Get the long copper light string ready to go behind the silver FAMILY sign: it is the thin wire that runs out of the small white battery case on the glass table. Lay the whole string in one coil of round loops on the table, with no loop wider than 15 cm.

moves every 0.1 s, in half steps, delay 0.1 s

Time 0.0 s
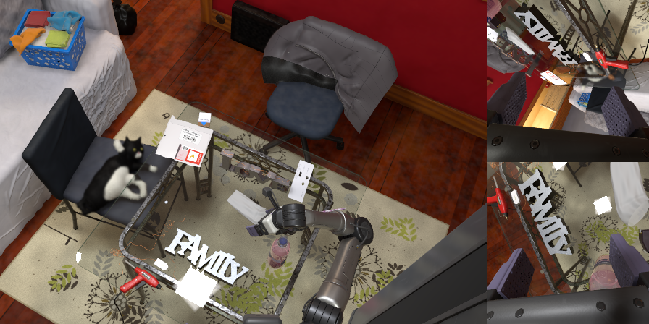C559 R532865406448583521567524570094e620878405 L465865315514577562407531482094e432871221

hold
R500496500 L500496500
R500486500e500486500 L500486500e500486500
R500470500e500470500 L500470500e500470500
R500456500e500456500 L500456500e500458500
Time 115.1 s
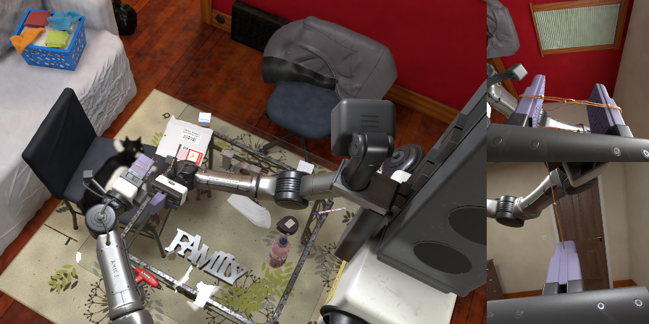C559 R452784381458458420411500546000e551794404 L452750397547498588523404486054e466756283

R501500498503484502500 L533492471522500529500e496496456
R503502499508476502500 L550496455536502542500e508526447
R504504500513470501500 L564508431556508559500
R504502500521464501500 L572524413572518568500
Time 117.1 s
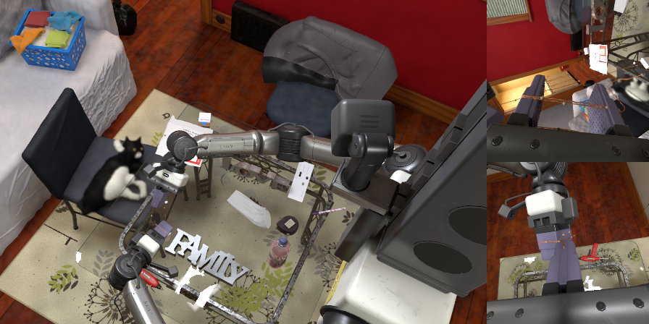C559 R453789385453558433417496555000e555780434 L453815380536541584444581484054e486789278

R494496494471542534500 L400462552550498592500
R492494493464530537500 L406444549550498592500
R492494493461520535500 L417424542550498592500
R492492493459512534500e529554443 L429408537550498592500
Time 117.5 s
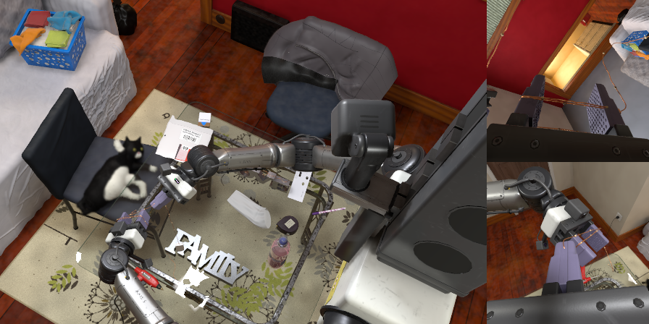C559 R452788384425529441437494577000e566793428 L433807390513525596405530505054e486787291

R494492494462504533500e518550434 L446394529551498591500
R494494494463498531500e508544423 L462382522551500591500
R494492494466492531500e493534417 L485378517550506592500
R495490492468486527500e483524418 L507376516546512595500
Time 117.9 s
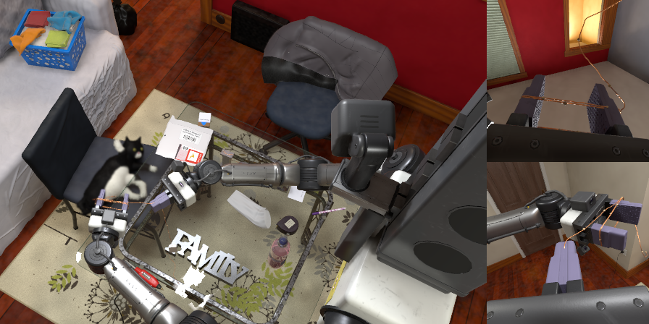C559 R451787383421494439438502579000e568802413 L423785395506495600407463504054e485783302

R497490494470480527500e470510433 L538380518537522599500
R500490493473474526500e461494452 L563386519530530603500e484464535
R501490494480468523500 L584402515521528605500e492478518
R503492495484466519500 L595422507518522603500e497496498
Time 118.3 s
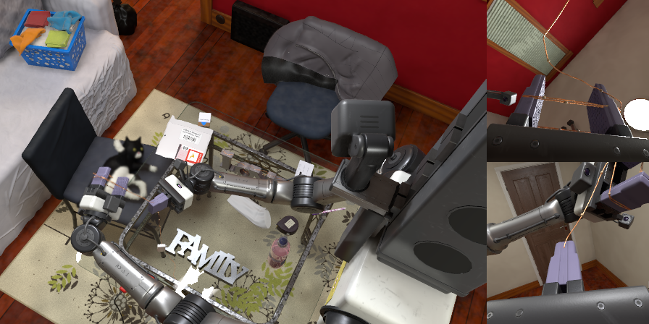C559 R451785381435467431426505567000e560802402 L432761399533484593456410500054e483777308

R502496497492468514500 L589448495517514589500
R502498497497472510500 L573468487517508570500
R503498499500480504500 L550484486515504546500
R501500498501488503500 L530492488510502527500
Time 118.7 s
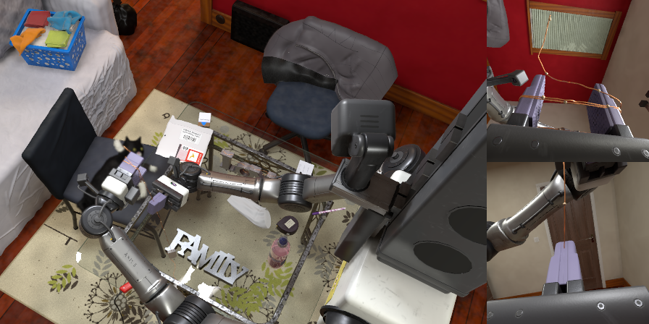C559 R451784381455457421413501549000e552795403 L449750398546498589514401490054e484780304

R501500498 L513498494505500512500
R501498498500498500500
R500500500
R500502500
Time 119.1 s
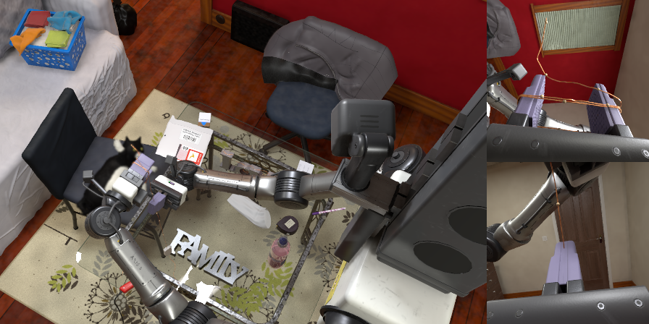C559 R452784381458457420411500546000e551795404 L452750397546499589522403487054e484781303

hold
hold
hold
hold
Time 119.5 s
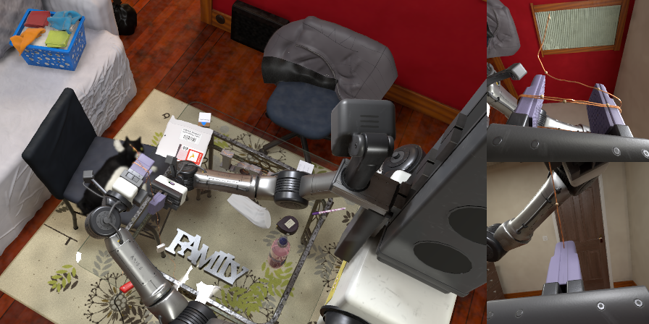C559 R452784381458457420411500546000e551795404 L452750397546499589522403487054e484781303

hold
hold
hold
R500500500500500500530
